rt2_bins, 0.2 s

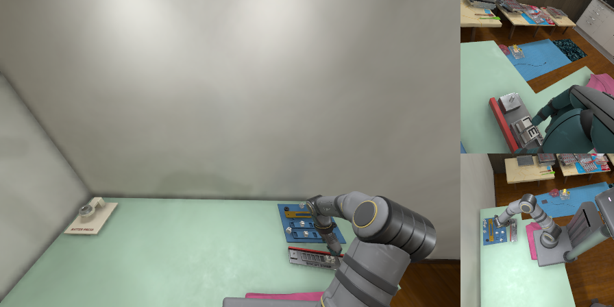R 361 -228 876, 20 -17 -96, -93 -35 -13, 22, tips 13 16 104, 13 63 106, 5 37 62. Base. Camera 27 161 1575, 81 3 -58, 3 -100 0

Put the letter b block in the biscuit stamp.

0 138 129 131 116 127 155 188 128 128 128 128 128 128 128 128 128 128 128 128
